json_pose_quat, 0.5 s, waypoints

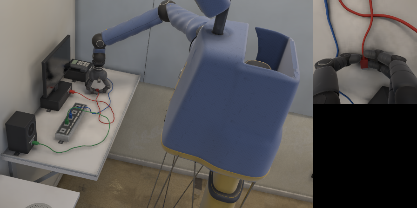R 714 -568 2, 2 -4 -100, 92 40 1, 11, tips 0 -21 158, 15 6 159, -15 18 160. Base. Camera 25 1228 1289, 14 -81 -57, -96 -25 13
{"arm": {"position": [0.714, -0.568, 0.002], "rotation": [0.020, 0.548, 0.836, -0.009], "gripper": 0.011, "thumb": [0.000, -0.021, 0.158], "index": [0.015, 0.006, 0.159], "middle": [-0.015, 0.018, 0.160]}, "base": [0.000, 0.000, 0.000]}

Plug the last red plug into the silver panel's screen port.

{"arm": {"position": [0.713, -0.568, 0.001], "rotation": [0.020, 0.547, 0.837, -0.010], "gripper": 0.000, "thumb": [0.000, -0.004, 0.150], "index": [0.015, -0.007, 0.153], "middle": [-0.015, 0.005, 0.153]}}
